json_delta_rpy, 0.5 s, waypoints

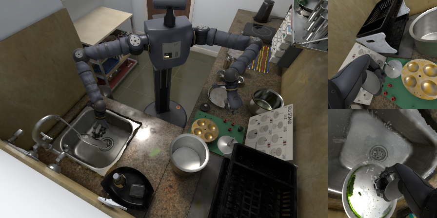R 420 -599 44, 63 -62 -47, -22 43 -87, 31, tips 15 27 124, 24 71 125, 6 75 125, -10 43 56, -22 42 51. L 585 208 244, 0 0 -100, -100 -9 0, 0, tips 21 -44 80, 17 -47 124, 6 -44 75, -10 -40 66, -22 -39 60. Base. Camera 1012 -303 1028, -56 16 -81, 26 96 1

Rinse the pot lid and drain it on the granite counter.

{"right": {"position": {"x": 7.6, "y": 5.8, "z": -0.1}, "rotation": {"roll": 6.1, "pitch": -5.4, "yaw": -4.3}, "grip": 0.16, "thumb": {"thumb_x": 3.4, "thumb_y": 27.7, "thumb_z": -9.9}, "index": {"index_x": -2.2, "index_y": -16.1, "index_z": -4.2}, "middle": {"middle_x": -0.2, "middle_y": -13.1, "middle_z": -3.6}, "ring": {"ring_x": -0.1, "ring_y": 0.3, "ring_z": -0.3}, "little": {"little_x": 0.5, "little_y": -0.2, "little_z": 0.3}}, "left": {"position": {"x": -0.2, "y": 0.2, "z": 0.1}, "thumb": {"thumb_x": -0.1, "thumb_y": 0.0, "thumb_z": 0.0}, "index": {"index_x": -0.3, "index_y": -0.8, "index_z": 0.5}, "middle": {"middle_x": -0.2, "middle_y": -0.5, "middle_z": -0.6}, "ring": {"ring_x": 0.0, "ring_y": 0.0, "ring_z": -0.1}, "little": {"little_x": 0.4, "little_y": 0.0, "little_z": 0.3}}, "base": {"forward": -0.1, "left": 0.0, "turn_left": 0.0}}
